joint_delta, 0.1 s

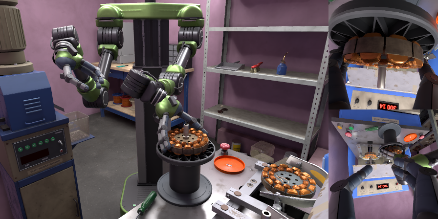R joints 8 40 111 19 -91 -127, 696 -173 317, 39 68 -62, -87 50 1, 43, tips 0 -31 145, 12 29 146, -12 29 146. L joints -23 54 54 -63 -112 -38, 794 116 169, 62 42 -67, -56 83 0, 126, tips 0 80 143, 12 -76 145, -12 -74 146. Torso joints 596. Camera 1413 36 480, -94 3 -33, 3 100 0

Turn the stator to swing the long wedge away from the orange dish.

R500500499500500500501t500500500i500500500m500500500 L500499501500502498500t500510493i500488493m500487494
